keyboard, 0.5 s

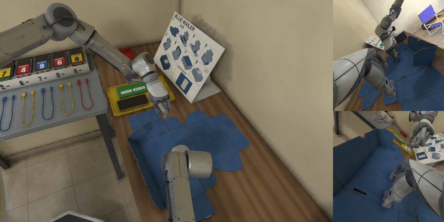R 36 792 428, 0 100 2, -34 -1 94, 22, tips 15 23 119, 18 76 120, 7 47 78, -10 44 70. L -25 713 627, 18 94 -30, -48 34 81, 26, tips 15 -21 122, 17 -81 124, 6 -47 80, -11 -44 71. Base. Camera 795, 0 74 68, 100 1 0

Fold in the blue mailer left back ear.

R> z3 L> d30 f58 w37
